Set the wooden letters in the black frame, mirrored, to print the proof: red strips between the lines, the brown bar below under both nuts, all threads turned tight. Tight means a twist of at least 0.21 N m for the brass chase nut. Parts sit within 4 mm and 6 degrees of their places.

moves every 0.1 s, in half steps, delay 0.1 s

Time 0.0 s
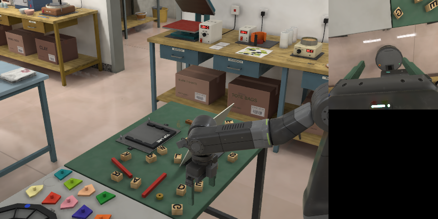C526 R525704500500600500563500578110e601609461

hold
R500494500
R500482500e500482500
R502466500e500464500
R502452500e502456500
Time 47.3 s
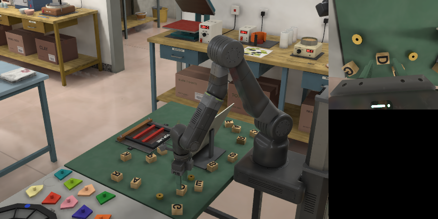C526 R512753578500600500542500591054e551610579

R502524500
R501518502
R501510502
hold
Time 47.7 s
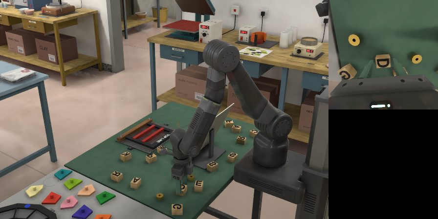C526 R512757577500600500542500591054e547613577

hold
R500500500
hold
R502500500500500500476
hold
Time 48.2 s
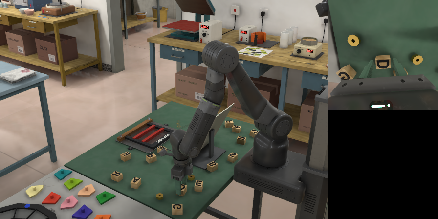C526 R512758577500600500542500591054e547614577

hold
hold
hold
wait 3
R502484500
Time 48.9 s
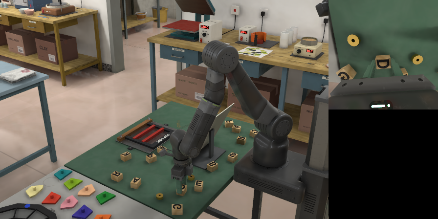C526 R512758577500600500542500591041e547614576

R501468502
R501446506
R496432517
R485446544
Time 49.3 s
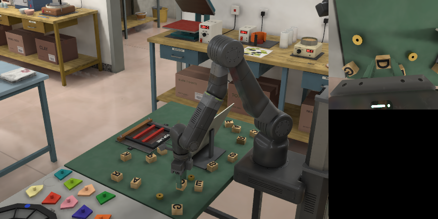C526 R512750578500600500542500591041e551609579

R474474572
R462492598
R458496615502498500500
R456498623501490502500
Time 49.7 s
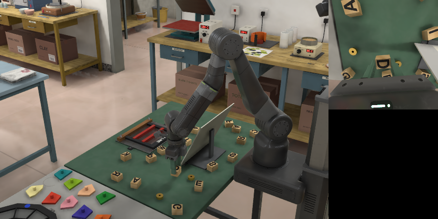C526 R505744595500600500542500591041e553606590

R455500625500476502500
R453500624498456501500
R453500624498440501500
R456498623496432501500
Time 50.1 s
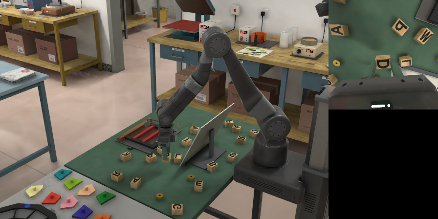C526 R495744622500600498518502598041e546609605

R456498623496428499500
R456498623496426499500
R458498622496426499500
R458498622496426499500
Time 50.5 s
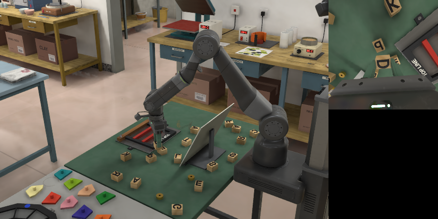C526 R485744649503600494466506594041e539615621

R459500618497428497500
R468500599499438498500
R476502574499450498500
R486504542500470500500
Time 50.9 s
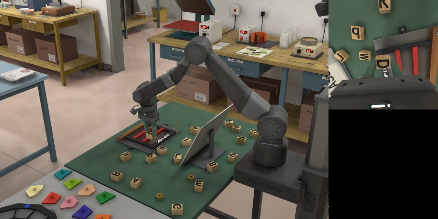C526 R477744672508600494426510566041e532625635

R496510517500488500500
R501506504
R502504500
hold
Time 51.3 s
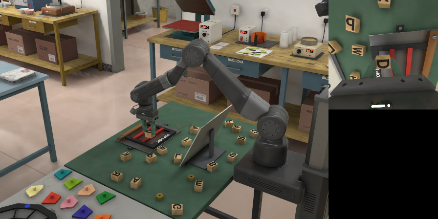C526 R475746676509599494420511559041e530630638

hold
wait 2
R500506498500498500500
R500514498
R502520499
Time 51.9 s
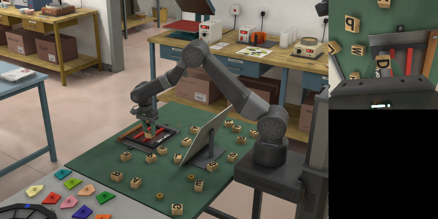C526 R475747676509599494419511558041e529630639

R502520499
R500516500
R500512500
R500508500
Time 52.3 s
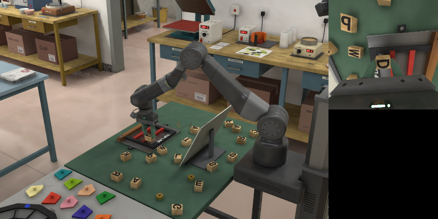C526 R475751676509599494419511558041e528632639

R500504502501500502500
R500504500502500507500
R500506500506500510500
R500510498508500510500
